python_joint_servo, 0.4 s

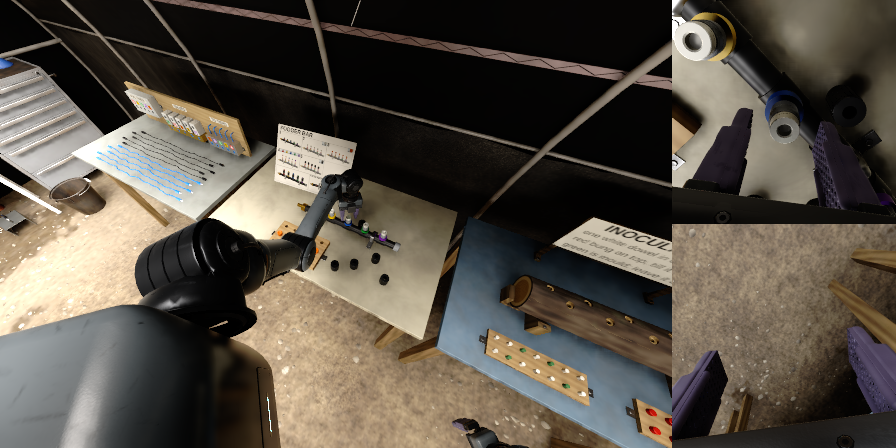R joints 7 -2 -10 92 -2 -99 12, 468 -163 925, 0 0 -100, 0 100 0, 94. L joints 19 21 51 64 -47 -93 -104, 405 628 930, 0 0 -100, 99 -12 0, 48. Torso joints 596. Base. Head 73 55. Camera 180 69 1719, 16 55 -82, 96 -29 0
right.servo_j([0.127, -0.028, -0.181, 1.601, -0.030, -1.732, 0.212])
right.gripper.move(0.094)
left.servo_j([0.335, 0.366, 0.887, 1.119, -0.815, -1.626, -1.818])
left.gripper.move(0.048)
torso.move(0.596)
base.move(0.000, 0.000, 0.000)
head.move(1.282, 0.958)

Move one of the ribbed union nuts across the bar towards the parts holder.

right.servo_j([0.126, -0.028, -0.181, 1.603, -0.030, -1.733, 0.212])
left.servo_j([0.440, 0.401, 0.827, 1.053, -0.851, -1.667, -1.996])
